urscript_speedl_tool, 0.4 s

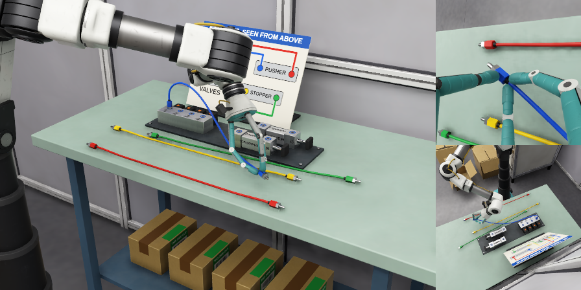R 89 704 1275, 28 78 -55, -35 62 70, 12, tips 0 -20 199, 9 3 200, -7 3 200. Base. Camera 759, -1 44 90, 100 3 0

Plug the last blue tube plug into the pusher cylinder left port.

speedl(in_tool([-0.011, -0.007, -0.032, -0.17, 0.01, 0.02]), a=5)
rq_move(242)
set_thumb([0.000, 0.000, 0.000])
set_index([0.000, 0.000, 0.000])
set_middle([0.000, 0.000, 0.000])
set_base([0.000, 0.000, 0.000])
